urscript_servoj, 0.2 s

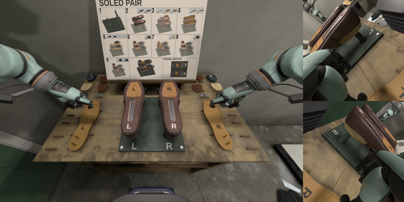R joints 69 92 -41 111 153 -84 -31, 464 -261 107, 0 0 -100, 0 100 0, 33, tips 13 8 92, 13 71 93, 5 36 62. L joints 72 94 -46 112 154 -83 -33, 461 262 106, -1 -1 -100, 1 100 -1, 33, tips 13 -8 92, 13 -71 92, 5 -36 62. Torso joints 120. Base. Head 0 33. Camera 238 0 416, 64 0 -77, 0 -100 0
servoj([1.1968, 1.6141, -0.7210, 1.9448, 2.6688, -1.4703, -0.5401]) # right
rq_move(149) # right
set_thumb([0.013, 0.008, 0.092]) # right
set_index([0.013, 0.071, 0.093]) # right
set_middle([0.005, 0.036, 0.062]) # right
servoj([1.2489, 1.6355, -0.7978, 1.9461, 2.6950, -1.4539, -0.5824]) # left
rq_move(150) # left
set_thumb([0.013, -0.008, 0.092]) # left
set_index([0.013, -0.071, 0.092]) # left
set_middle([0.005, -0.036, 0.062]) # left
set_torso([0.120])
set_base([0.000, 0.000, 0.0000])
set_head([0.0017, 0.5688])

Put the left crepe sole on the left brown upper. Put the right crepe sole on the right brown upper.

servoj([1.1105, 1.6584, -0.7139, 1.9393, 2.6790, -1.4452, -0.6488]) # right
rq_move(147) # right
servoj([1.1653, 1.6816, -0.7940, 1.9386, 2.7113, -1.4334, -0.6982]) # left
rq_move(149) # left
set_head([-0.0011, 0.5661])
